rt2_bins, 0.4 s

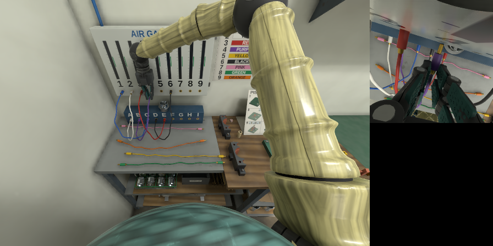R 831 56 1137, 6 -1 -100, -19 -98 0, 14. Base. Camera 131 -16 1564, 70 -14 -70, -19 -98 0

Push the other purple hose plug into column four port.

0 136 126 126 128 128 128 255 128 128 128
